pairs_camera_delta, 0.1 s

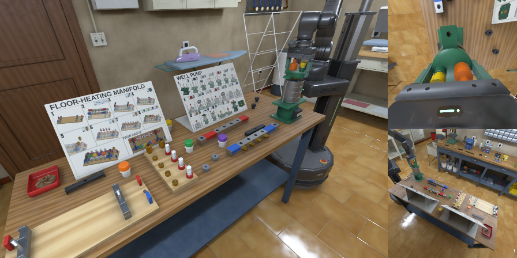R 513 -281 923, 4 85 52, -57 -41 71, 90. Base. Camera 1297, -4 -85 -52

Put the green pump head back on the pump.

position x=+0 y=+0 z=-1 rotation rx=+0.1 ry=-0.4 rz=-0.3 grip=-10 | base forward=+0 left=+0 turn_left=+0.0
